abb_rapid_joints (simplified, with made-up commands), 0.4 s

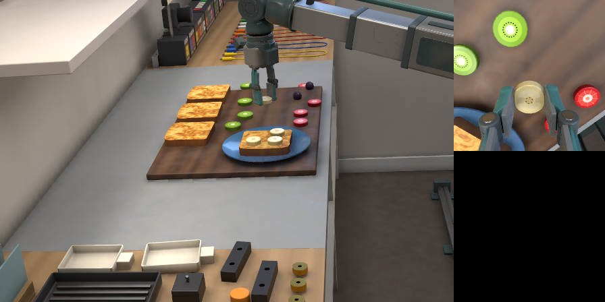R joints 20 101 110 119 0 -101 25, 685 -232 931, 0 -1 -100, -71 -71 1, 30. Torso joints 535. Base. Camera 446 1508 1538, 18 -90 -39, -98 -15 -10
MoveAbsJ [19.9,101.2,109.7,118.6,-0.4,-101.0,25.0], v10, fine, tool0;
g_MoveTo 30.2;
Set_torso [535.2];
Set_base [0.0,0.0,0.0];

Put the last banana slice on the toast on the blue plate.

MoveAbsJ [10.6,101.9,98.1,106.7,-0.1,-101.8,34.3], v300, fine, tool0;
g_MoveTo 29.0;
Set_base [0.0,-0.2,0.0];
